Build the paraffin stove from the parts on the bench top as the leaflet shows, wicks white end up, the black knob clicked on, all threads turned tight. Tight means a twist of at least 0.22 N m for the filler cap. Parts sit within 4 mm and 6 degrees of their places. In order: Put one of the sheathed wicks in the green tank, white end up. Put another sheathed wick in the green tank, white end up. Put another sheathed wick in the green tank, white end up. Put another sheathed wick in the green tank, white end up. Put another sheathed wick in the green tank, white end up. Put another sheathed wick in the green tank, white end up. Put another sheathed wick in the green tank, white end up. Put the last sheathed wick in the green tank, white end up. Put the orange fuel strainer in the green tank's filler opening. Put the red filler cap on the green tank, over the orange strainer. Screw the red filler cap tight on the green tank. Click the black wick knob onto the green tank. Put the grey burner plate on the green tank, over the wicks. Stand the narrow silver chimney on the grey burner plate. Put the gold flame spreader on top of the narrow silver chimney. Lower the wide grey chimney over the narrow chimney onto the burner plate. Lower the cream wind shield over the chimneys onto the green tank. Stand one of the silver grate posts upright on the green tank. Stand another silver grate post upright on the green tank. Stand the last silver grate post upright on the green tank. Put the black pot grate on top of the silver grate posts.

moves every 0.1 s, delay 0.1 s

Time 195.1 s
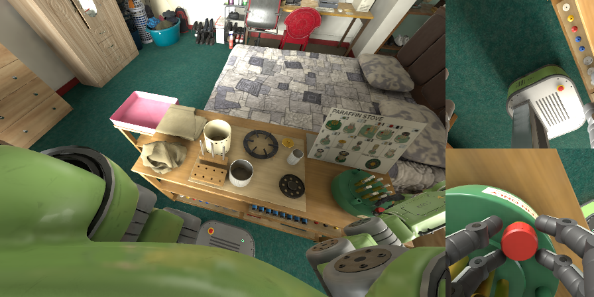C558 R669668278500600500431500428029t519477646i518522647m482523647r482478646e597612250 L373678279500600500571500571126t518574647i518426647m482426647r482574647e445631259

Rt500504501i500495500m500494500r500505500
Rt500509501r500505500
Rt500504500i500495500m500494500
Rt500505500i500495500m500494500r500505500
Rt499502499i500499499m500498499r500501499
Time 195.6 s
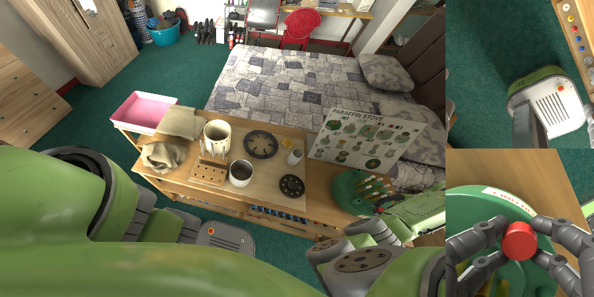C558 R669668278500600500431500428019t519483647i518518647m482518647r482482646e597612250 L373678280500600500571500571126t518574647i518426647m482426647r482574647e445631259

Rt499506498i500494498m500494497r500506498
Rt500506498i500494497m500494497r500506498
Rt500505499i500495499m500496499r500504499
R499498500500511500500t500505498i500495498m500496498r500503499
R499498499500530500500t500506498i500494498m500494498r500504499
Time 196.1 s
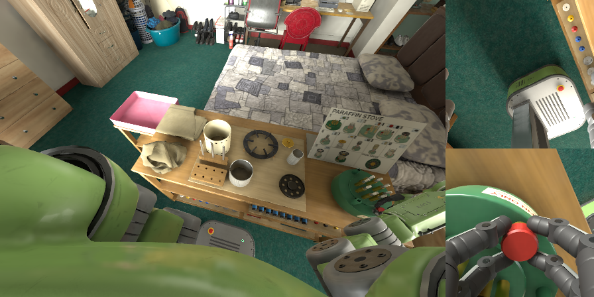C558 R669668278500600500431500428013t519485647i518515646m482514646r482487645e597612250 L373678280500600500571500571126t518574647i518426647m482426647r482574647e445631259

R499499499501544500500i500493497r500504498
R499498499501549499500t500507497m500494498r500505498
R499498499500549500500t500508497i500492498m500493498r500506498
R499498500500549500500t500509496i500491497m500491497r500507497
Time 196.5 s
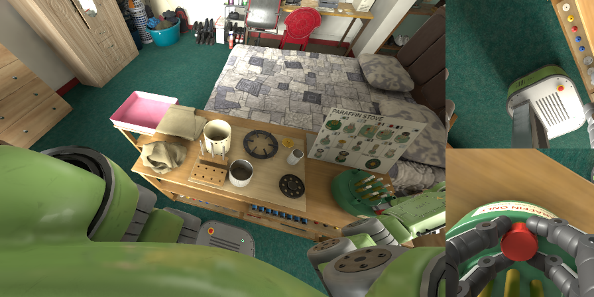C558 R669668278501600500401501485012t519486646i518514645m482513645r482487645e597614250 L373678279500600500571500571126t518574647i518426647m482426647r482574647e445631259

R499498500500550500500r500508497
R499498499500550500500
R499498499500538500500i500491496m500491496
R499498499500519500500
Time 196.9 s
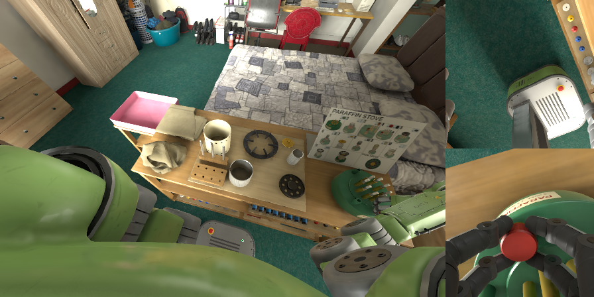C558 R669668278500600500412500547010t519487646i518513645m482512645r482488645e597616251 L373678280500600500571500571126t518574647i518426647m482426647r482574647e445631259

Rt499506498i500493497m500493497r500506498
Rt499505498i500495498m500495498r500504498
hold
Rm500495498
hold
R498497499
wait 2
